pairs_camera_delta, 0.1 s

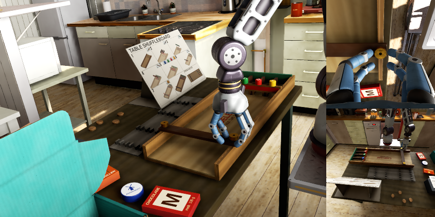R 198 86 914, 12 91 39, 83 13 -54, 31, tips 18 -24 146, 18 24 146, -18 23 146, -18 -23 146. Base. Camera 543, -12 -91 -39

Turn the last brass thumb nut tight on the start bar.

position x=+5 y=+1 z=-3 rotation rx=-2.3 ry=-17.3 rz=-7.4 thumb thumb_x=+0 thumb_y=+0 thumb_z=+0 index index_x=+0 index_y=+1 index_z=+0 middle middle_x=+0 middle_y=+0 middle_z=+0 ring ring_x=+0 ring_y=+0 ring_z=+0 | base forward=+0 left=+0 turn_left=+0.0
